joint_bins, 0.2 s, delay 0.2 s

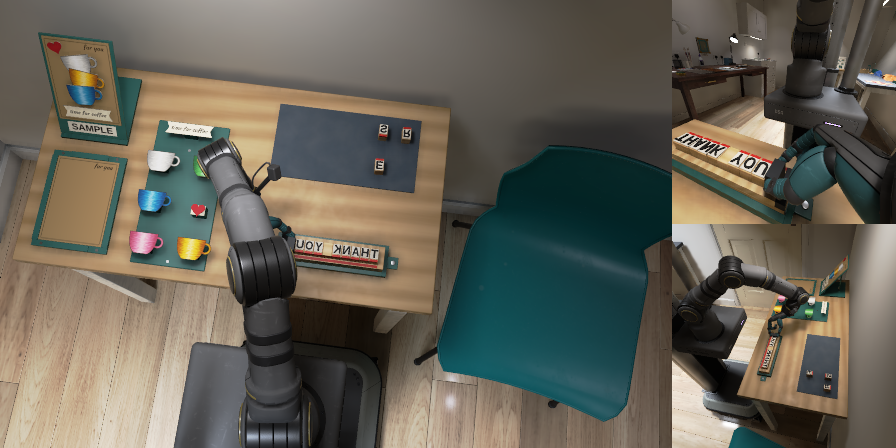R joints -8 47 18 88 156 -100 49, 380 39 852, 0 -64 -77, -100 0 0, 11, tips 13 22 104, 13 54 106, 6 36 56. Torso joints 499. Base. Camera 122 -77 2068, 25 2 -97, 13 -99 1

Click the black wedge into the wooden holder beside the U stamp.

128 128 128 128 128 129 128 0 127 111 134 125 146 136 128 128 128 128 128 128 128
